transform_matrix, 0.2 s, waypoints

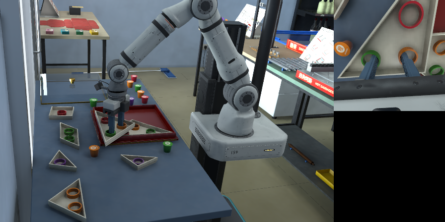R 59 -495 855, 0 1 -100, -75 66 0, 49. Base. Camera 1274 -683 1478, -87 27 -40, 26 96 9
matrix: -0.661 -0.750 0.001 0.059 -0.750 0.661 0.009 -0.495 -0.008 0.005 -1.000 0.855; gripper: 0.049
base: 0.000 0.000 0.000

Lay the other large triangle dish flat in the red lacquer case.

matrix: -0.662 -0.749 -0.004 0.006 -0.749 0.662 0.007 -0.491 -0.003 0.008 -1.000 0.852; gripper: 0.039
